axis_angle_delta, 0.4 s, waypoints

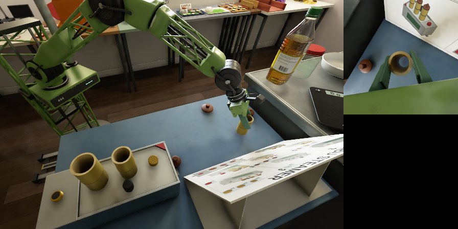R 1186 215 997, 56 6 -83, 11 -99 0, 44. Base. Camera 1141 -322 1508, -37 58 -72, 85 53 -1

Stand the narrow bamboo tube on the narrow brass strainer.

position: -7.4 -12.6 6.2; rotation: 0.00 0.00 -1.00 12.7; gripper: 3.5
base: 0.0 0.0 0.0
